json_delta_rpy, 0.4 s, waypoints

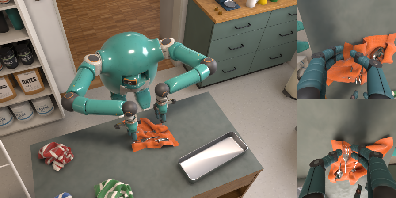R 526 -127 931, -2 1 -100, -100 -1 2, 21, tips 0 -19 146, 12 18 147, -12 18 147. L 459 54 923, -1 1 -100, 100 0 -1, 15, tips 0 17 145, 12 -15 147, -12 -15 146. Base. Camera 1274 -280 2101, -62 20 -76, 32 95 -1

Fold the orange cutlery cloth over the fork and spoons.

{"right": {"position": {"x": 45.4, "y": 4.4, "z": -26.8}, "rotation": {"roll": -0.1, "pitch": -0.5, "yaw": 0.0}, "thumb": {"thumb_x": 0.0, "thumb_y": 0.0, "thumb_z": 0.1}, "index": {"index_x": 0.0, "index_y": 0.6, "index_z": -0.1}, "middle": {"middle_x": 0.0, "middle_y": 0.2, "middle_z": 0.0}}, "left": {"position": {"x": -3.1, "y": -1.2, "z": -19.9}, "rotation": {"roll": 0.1, "pitch": 0.2, "yaw": 0.1}, "thumb": {"thumb_x": 0.0, "thumb_y": 0.6, "thumb_z": 0.2}, "index": {"index_x": 0.0, "index_y": -0.7, "index_z": 0.5}, "middle": {"middle_x": 0.0, "middle_y": -0.4, "middle_z": 0.5}}}
